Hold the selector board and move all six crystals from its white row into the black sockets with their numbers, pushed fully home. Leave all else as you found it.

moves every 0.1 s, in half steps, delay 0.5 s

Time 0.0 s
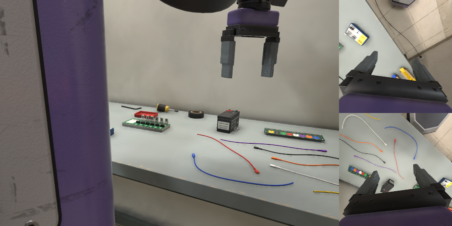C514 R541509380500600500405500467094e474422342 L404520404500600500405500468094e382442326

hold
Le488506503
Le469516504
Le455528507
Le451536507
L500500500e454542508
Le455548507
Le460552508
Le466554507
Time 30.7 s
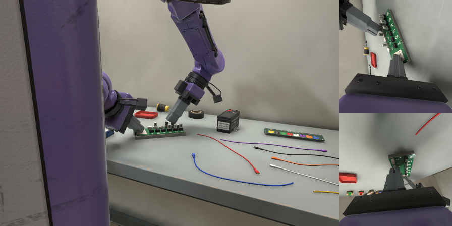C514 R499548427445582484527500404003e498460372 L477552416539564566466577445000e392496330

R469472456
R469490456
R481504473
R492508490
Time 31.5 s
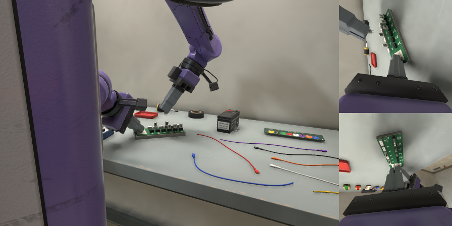C514 R492538418445582485527500404003e490446366 L477552416540564566466577445000e393496330

R503546507
R502554506
R502544506
R502532506
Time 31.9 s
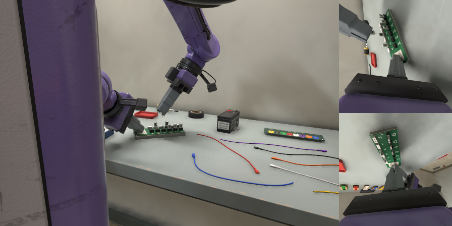C514 R492538417445582485527500404003e489446366 L477552416539564566466577445000e392496330

R502522506
R500520506
R500520506
R500522506
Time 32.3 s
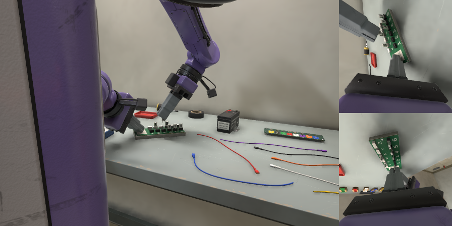C514 R492544417445582484527500404003e490450368 L477552416540564566466577445000e392496330

R500524506
hold
hold
hold
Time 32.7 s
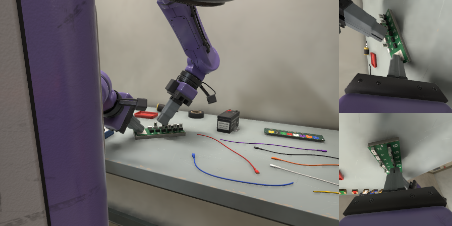C514 R492547417444582485527500404003e490452369 L477552416540564566466577445000e392496330

R500512506
R500508506497500499512
hold
R503502507500500500500
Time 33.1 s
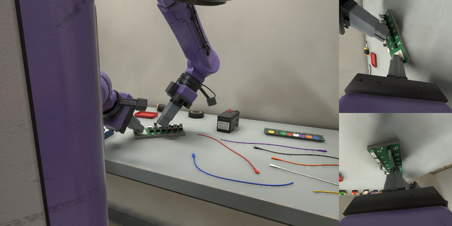C514 R492548417444582485527500404003e490453369 L477552416540564566466577446000e393496330

R505486507
R506472509
R505470524
R508478540
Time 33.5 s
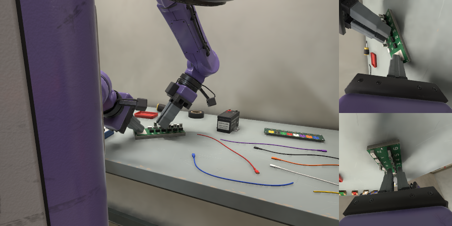C514 R492549417445582484527500404015e490453369 L477552416540564566466577445000e392496330

R512496551
R512510551
R510526537
R506534521
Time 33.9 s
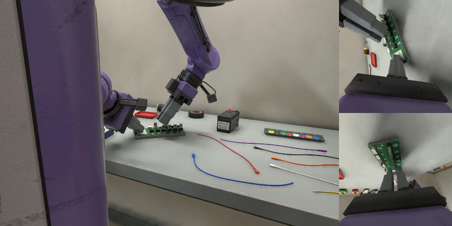C514 R493544418445582485526500404015e490450368 L477552416540564566466577445000e392496330

R504534509
R503526507
R502518506
hold
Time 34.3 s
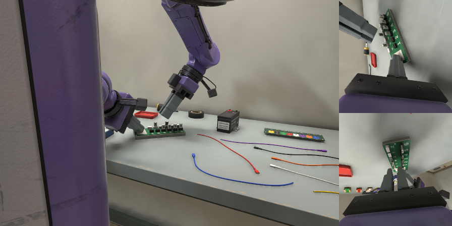C514 R494545425445582484527500404015e494455370 L477552416539564566466577445000e392496330

hold
R500506506498500501485
hold
hold
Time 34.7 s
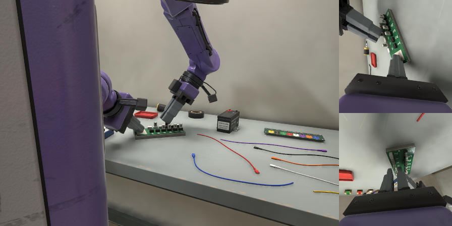C514 R495548426445582485527500404015e495459371 L477552416539564566466577445000e392496330

hold
hold
hold
R501498508
